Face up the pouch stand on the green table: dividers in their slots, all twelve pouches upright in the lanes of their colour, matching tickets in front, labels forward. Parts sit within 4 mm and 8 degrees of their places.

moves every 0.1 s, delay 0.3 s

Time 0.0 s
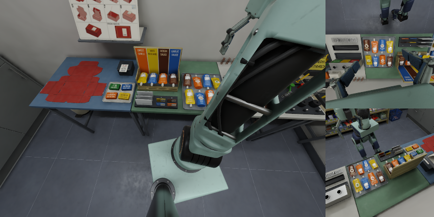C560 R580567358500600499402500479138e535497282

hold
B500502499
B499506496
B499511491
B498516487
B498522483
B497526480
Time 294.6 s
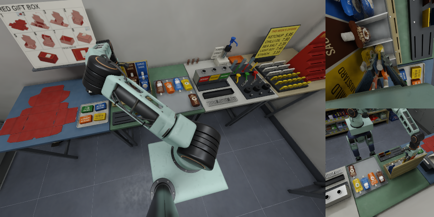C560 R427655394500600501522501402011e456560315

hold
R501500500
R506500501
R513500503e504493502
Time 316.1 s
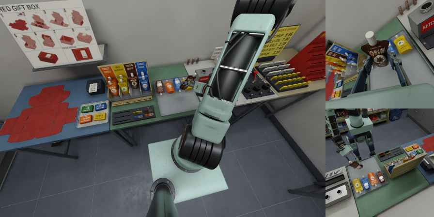C560 R546646385460554574590539520050e554522328

R501524490504500483500e475525528
R501523493503500487500e468531530
R499523496501500492500e469534527
R500521499e476532522
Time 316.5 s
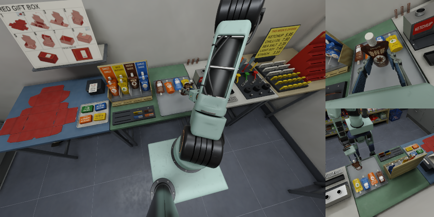C560 R546657380477558578597511521050e548529337

R500520500500500499500e481531518
R500516500e487524512
R500510500e490516507
R500504499e490510504
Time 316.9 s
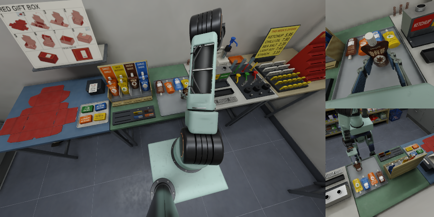C560 R547667379482559579598500522050e536543348

Re490506502
R500501500
hold
hold
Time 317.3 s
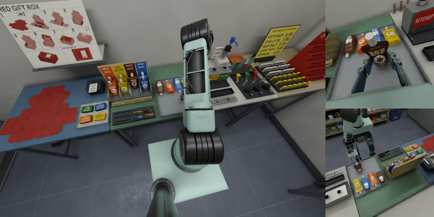C560 R547671379483559579598500522050e531551352

hold
R499501500e497504501
R499503500e491508503
R500505500e490511504
R500505500e492512503
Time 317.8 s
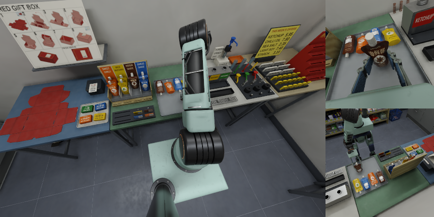C560 R547671379483559579598500521050e529552353

R500504500e490510503
R500502499500500500503e490508502
hold
R500501500
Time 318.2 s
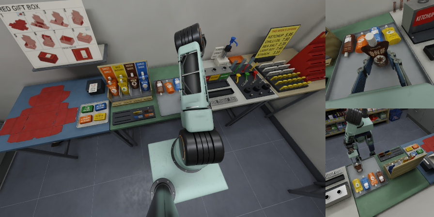C560 R547673379483559579598500522050e525556354

hold
R500500500500501500504
hold
R500500500500500500500
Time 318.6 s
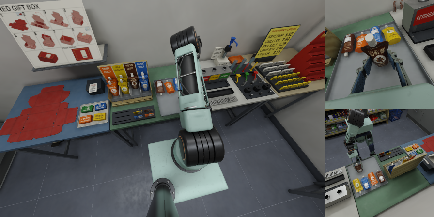C560 R547673379483559579598500522053e523558355

hold
R500500500500500500508
hold
hold
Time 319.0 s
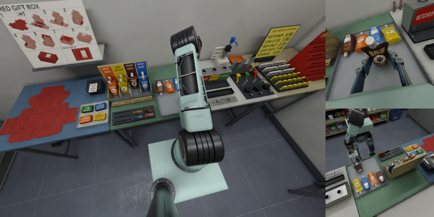C560 R547673379483559579598500521057e523558355

hold
R500500500500500500504
hold
R500500500500500500511
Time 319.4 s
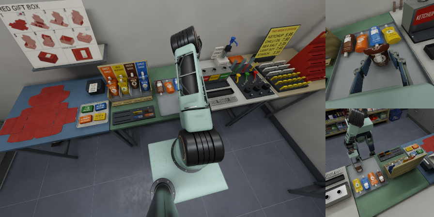C560 R547673379483559579598500521066e523558355

hold
hold
hold
R500500500500500500509
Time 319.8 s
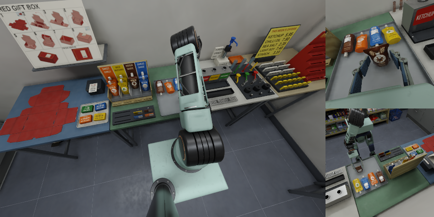C560 R547673379483559579598500521075e523558355

hold
hold
hold
hold
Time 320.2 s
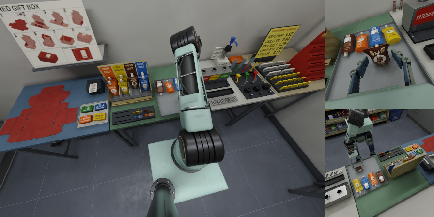C560 R547673379483559579598500521086e523558355

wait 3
R499504500e495506502
R499507501500501500500e490511503
R498508502e489514502
R498507502500501500463e488510502
R499504501
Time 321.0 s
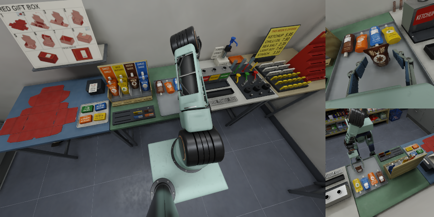C560 R547674379483559579598500521090e522559355

R499501500
hold
hold
hold
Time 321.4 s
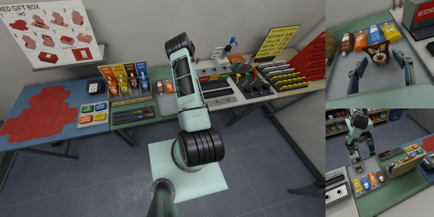C560 R546677379484559579598500520084e518564356

hold
R500496500e494497499
R500490500e490494497
R500482500
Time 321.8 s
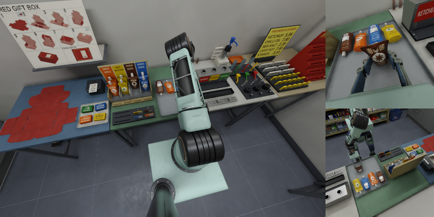C560 R546677379484559579598500520053e518564356

R500476500
R500473501500501501500
R499472502499503503500
R499470505496507509500
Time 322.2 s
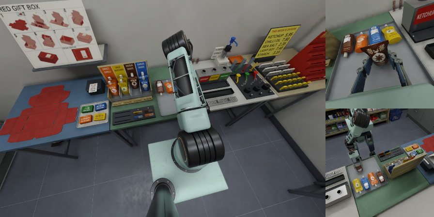C560 R546673379484559579598500520053e515560354

R500470508493511516500
R499469512491514520500
R499468513490516523500
R499468513489517524500
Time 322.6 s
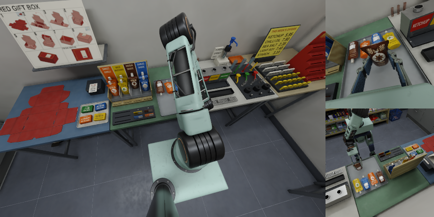C560 R546661380485560578599507514053e514544348

R499471512488516523500
R499478509486515523500
R500487505484514522500
R501494504482512522500
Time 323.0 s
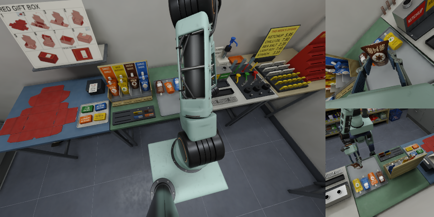C560 R545647386481566573591540487053e520522332

R501497502481511522500
R501499501481511522500e509507508
R500500500480511522500
R500501500480508523500
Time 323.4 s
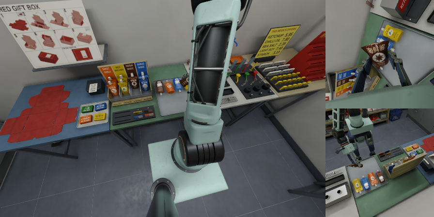C560 R545641389471574560568560458053e528513322

R502501501482505524500
R502502501483502527500
R501501500485501528500
R502501500486500527500
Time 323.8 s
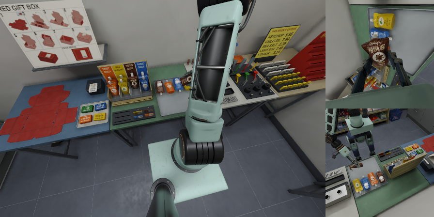C560 R545640389453577543539562432053e533517327

R501500500487500525500
R501500500489500520500
R500500500493500513500
R500499500497500507500
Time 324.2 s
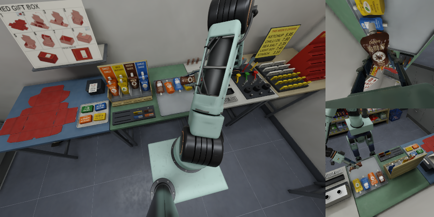C560 R546641390425561527514553416053e547533340

hold
hold
hold
hold
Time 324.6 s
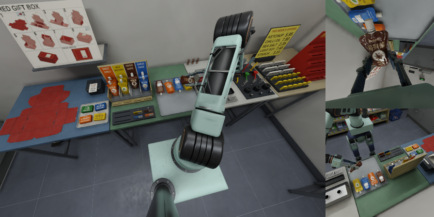C560 R546641390414546520503544410053e556544344

hold
R500500500505502501500
R500501500511504502500
R500501499518507504500
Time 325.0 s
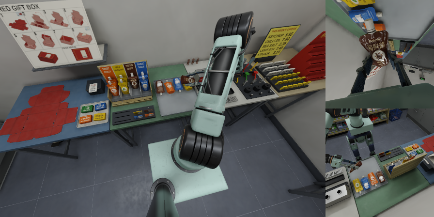C560 R546641390413546520503544410053e556544344

R500501499524509505500
R500502498527510506500
R500502498528511506500e525520499
R500501499529511506500
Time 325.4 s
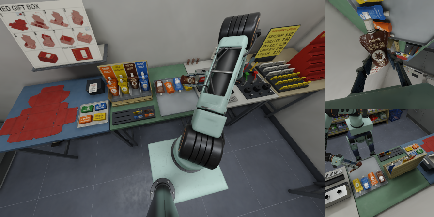C560 R546641390414537535494562421053e559543343

R500501499529510504500e533531495
R500502499529509503500e543533486
R501501499527508501500e546532479
R500500499522506493500e532514480
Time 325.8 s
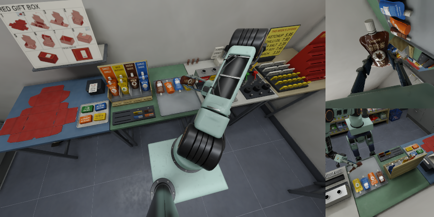C560 R546642389420509559477587456053e570551342

R500499499516503483500
R499498499511501476500
R499499500507500472500
R500499500506500470500
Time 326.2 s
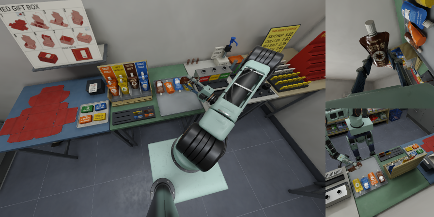C560 R546642389427489567480598494053e587563335

R500498500506500470500
R499498500506500470500
R499498500506499470500
R499498500506499470500
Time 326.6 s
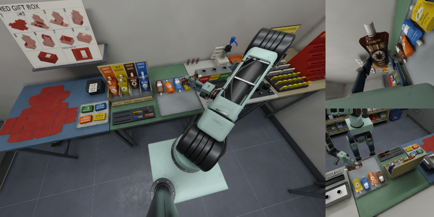C560 R546642389428513568523597506053e581549333

R499499499506500470500
R499503498506500472500
R500508496506500474500
R501515493505500477500
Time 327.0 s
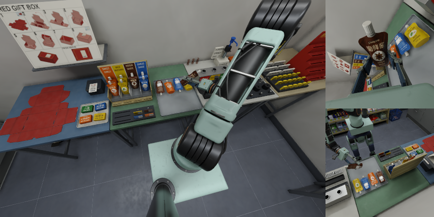C560 R545641389439538570564576514053e568532330

R501521491504500479500e482503511
R501524490504500481500
R500525491504500482500
R500526490504500481500
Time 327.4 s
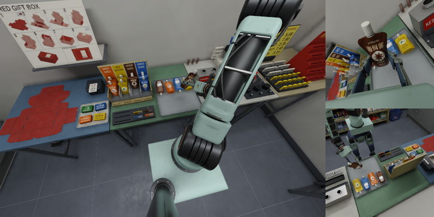C560 R546646387457552574587545519053e558524328

R500525490504500481500e478523526
R500525491504500484500e467530532
R500524493503500487500e456536532
R500522496502500492500e460535527
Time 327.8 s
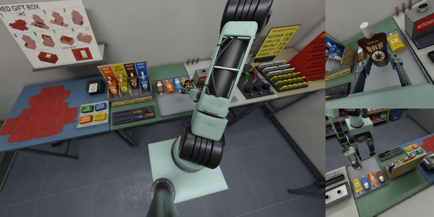C560 R546658382473558577596517521053e552529336

R499519499e472531520
R501519500500501499500e480529515
R500518500e484527511
R499514499e487522508
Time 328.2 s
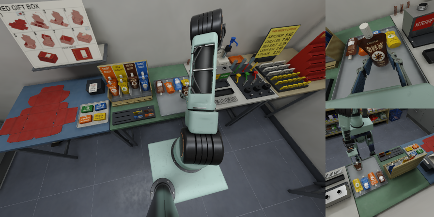C560 R546668379482559579598500522053e537544349

R500508500e489515505
R500504500e495508502
Re499503500
hold
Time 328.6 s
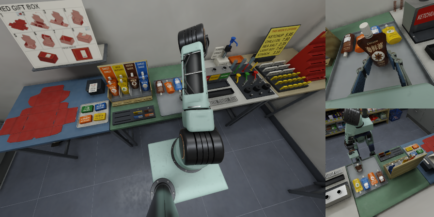C560 R546675379483559579598500521053e529556354

hold
hold
R500500500501500501500e498506502
R500501499502500502500e496511504
R500503499502500502500e496514504
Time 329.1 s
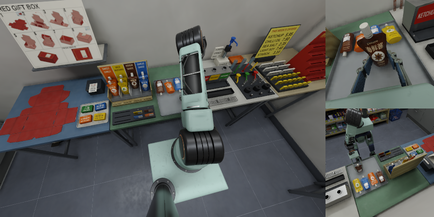C560 R546675379483559579598500521053e527557355

R500503500502500502500e497514503
R500502500502500502500e496514503
R500502499502500502500e496514503
Re497508502
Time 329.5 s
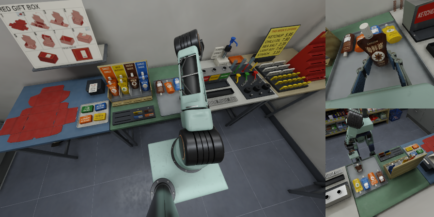C560 R546676379482557580598501521053e526561356

R500500500
hold
hold
hold
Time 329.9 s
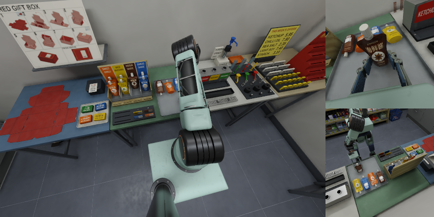C560 R546677379480554582598503521053e524566357

hold
R500501500500500500503
hold
hold
hold
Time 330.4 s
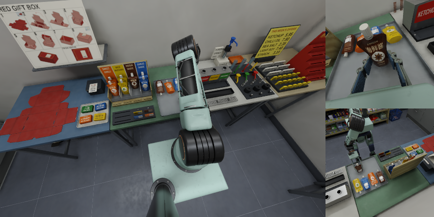C560 R546677379480554582598503521053e524566357

hold
hold
hold
R500500500500500500503
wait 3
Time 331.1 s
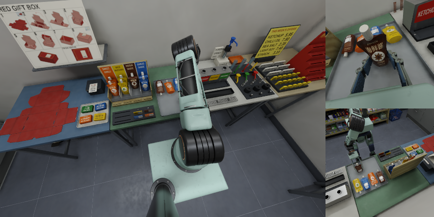C560 R546677379480554582598503521056e524566357

hold
hold
hold
hold
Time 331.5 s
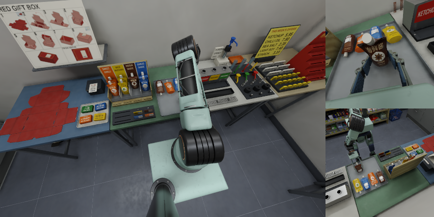C560 R546677379480554582598503521059e524566357

hold
hold
hold
hold
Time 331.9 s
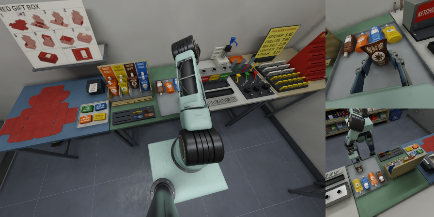C560 R546677379480554582598503521059e524566357

hold
hold
hold
R500500500500500500530
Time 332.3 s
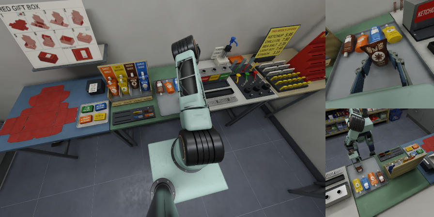C560 R546677379480554582598503521059e524566357

hold
hold
hold
hold
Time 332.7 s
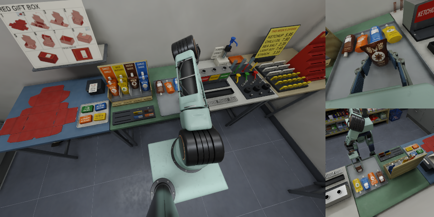C560 R546677379480554582598503521065e524566357

hold
hold
R500494500499500500500e490497498
R500487499498500499500e477491496
R499476499495500497500e462477489
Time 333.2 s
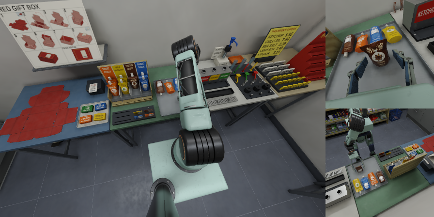C560 R546677379480554582598503521089e524566357

R499466499491500495500e454458478
R498463501483500495500e450436462
R497464503474501495500e458421444
R500470503473504496500
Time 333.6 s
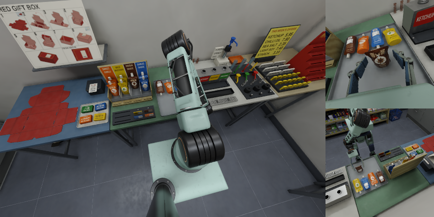C560 R546669379482560578598502521089e515562355

R503480502477509497500
R502487502480512499500e512459465
R500488503482513501500e517470475
R502489504484517502500e503487486
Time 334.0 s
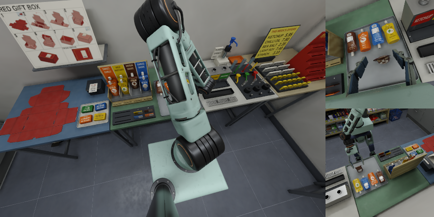C560 R546656380488584553598504517089e499532335

R501493503484520503500e486505499
R499495502484522504500
R500496500485529504500
R500497499486539504500
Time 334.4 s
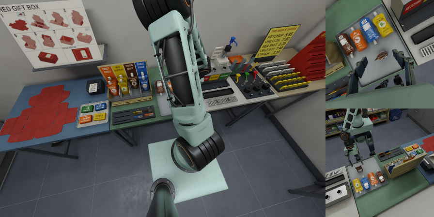C560 R546651381495595531599507493089e502519324

R499497500489546504500
R499498501492550503500
R500499500493550502500e482527510
R500499500494550502500
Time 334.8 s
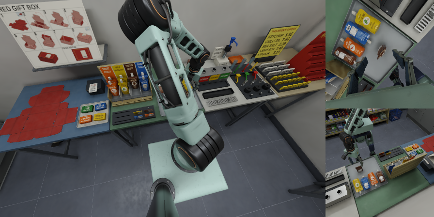C560 R546649381499599510583506444089e492528327

R500500501495550500500
R500501501495551498500
R500502501495549496500
R500503501495549496500e491529510
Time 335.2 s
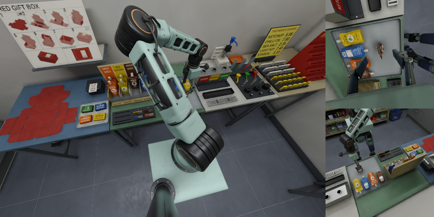C560 R546648381501600500521499402089e484539331

R500504501493549494500
R500505501490547491500
R500507501487543488500
R500509502483538485500
